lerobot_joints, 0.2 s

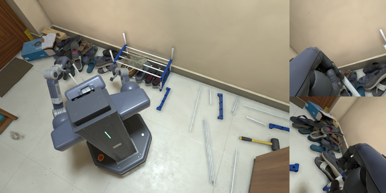R joints -11 14 25 106 23 -70 -31, 539 -200 348, 33 10 -94, 90 27 34, 18, tips 17 24 107, 17 70 108, 6 43 74, -10 41 66, -21 39 59. L joints 18 57 -28 94 44 -75 2, 607 67 578, 36 -33 -87, -76 45 -48, 0, tips 21 -44 80, 19 -50 125, 6 -43 74, -10 -41 66, -22 -38 60. Torso joints 17. Base. Camera -448 -77 1586, 44 -19 -88, -48 -88 -5
{"right_j1.pos": -10.6, "right_j2.pos": 13.8, "right_j3.pos": 24.6, "right_j4.pos": 106.3, "right_j5.pos": 23.0, "right_j6.pos": -69.5, "right_j7.pos": -31.0, "right_grip.pos": 18, "right_thumb_x.pos": 17.4, "right_thumb_y.pos": 24.1, "right_thumb_z.pos": 106.8, "right_index_x.pos": 17.2, "right_index_y.pos": 70.0, "right_index_z.pos": 107.8, "right_middle_x.pos": 6.4, "right_middle_y.pos": 43.3, "right_middle_z.pos": 73.9, "right_ring_x.pos": -10.0, "right_ring_y.pos": 40.6, "right_ring_z.pos": 66.0, "right_little_x.pos": -21.2, "right_little_y.pos": 38.8, "right_little_z.pos": 59.4, "left_j1.pos": 18.4, "left_j2.pos": 57.3, "left_j3.pos": -28.0, "left_j4.pos": 93.7, "left_j5.pos": 44.3, "left_j6.pos": -75.4, "left_j7.pos": 1.7, "left_grip.pos": 0, "left_thumb_x.pos": 20.8, "left_thumb_y.pos": -43.9, "left_thumb_z.pos": 80.3, "left_index_x.pos": 18.9, "left_index_y.pos": -50.3, "left_index_z.pos": 125.5, "left_middle_x.pos": 6.1, "left_middle_y.pos": -43.4, "left_middle_z.pos": 74.3, "left_ring_x.pos": -10.2, "left_ring_y.pos": -40.5, "left_ring_z.pos": 66.3, "left_little_x.pos": -22.3, "left_little_y.pos": -38.4, "left_little_z.pos": 59.6, "t1.pos": 16.6, "forward.pos": 0.0, "left.pos": 0.0, "turn_left.pos": 0.0}

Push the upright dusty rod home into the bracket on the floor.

{"right_j1.pos": -10.6, "right_j2.pos": 14.0, "right_j3.pos": 24.5, "right_j4.pos": 106.3, "right_j5.pos": 22.9, "right_j6.pos": -69.7, "right_j7.pos": -31.0, "right_grip.pos": 18, "right_thumb_x.pos": 17.4, "right_thumb_y.pos": 24.0, "right_thumb_z.pos": 106.8, "right_index_x.pos": 16.9, "right_index_y.pos": 70.4, "right_index_z.pos": 107.6, "right_middle_x.pos": 6.4, "right_middle_y.pos": 43.6, "right_middle_z.pos": 73.4, "right_ring_x.pos": -10.1, "right_ring_y.pos": 40.8, "right_ring_z.pos": 65.9, "right_little_x.pos": -21.5, "right_little_y.pos": 39.5, "right_little_z.pos": 58.6, "left_j1.pos": 17.8, "left_j2.pos": 58.7, "left_j3.pos": -28.3, "left_j4.pos": 91.6, "left_j5.pos": 44.5, "left_j6.pos": -77.0, "left_j7.pos": 1.7, "left_grip.pos": 0, "left_thumb_x.pos": 21.3, "left_thumb_y.pos": -44.3, "left_thumb_z.pos": 80.5, "left_index_x.pos": 22.6, "left_index_y.pos": -30.1, "left_index_z.pos": 115.9, "left_middle_x.pos": 6.1, "left_middle_y.pos": -43.2, "left_middle_z.pos": 75.1, "left_ring_x.pos": -10.3, "left_ring_y.pos": -40.5, "left_ring_z.pos": 66.2, "left_little_x.pos": -21.4, "left_little_y.pos": -38.9, "left_little_z.pos": 60.2, "t1.pos": 15.8, "forward.pos": 0.1, "left.pos": 0.0, "turn_left.pos": 0.0}
